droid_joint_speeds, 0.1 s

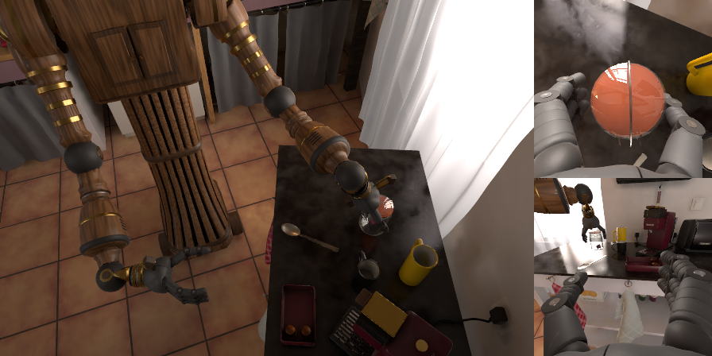R joints 30 -3 44 92 -72 -20, 662 16 1001, 28 96 -1, 96 -28 6, 106, tips 0 -63 145, 23 61 147, 0 61 147, -23 61 147. L joints 32 21 63 -10 -87 163, 627 550 959, 8 50 -86, 99 -12 2, 105, tips 0 62 145, 23 -61 147, 0 -60 147, -23 -60 147. Torso joints 907. Camera 1067 69 1870, -58 18 -79, 32 95 -2

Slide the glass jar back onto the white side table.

[0.00, 0.00, 0.00, 0.00, 0.00, 0.00, 0.15, 0.000, 0.000, 0.000, 0.000, 0.000, 0.000, 0.000, 0.000, 0.000, 0.000, 0.000, 0.000, -0.02, -0.01, 0.10, 0.00, -0.08, -0.01, 0.16, 0.000, 0.000, 0.000, 0.000, 0.000, 0.000, 0.000, 0.000, 0.000, 0.000, 0.000, 0.000, 0.000]
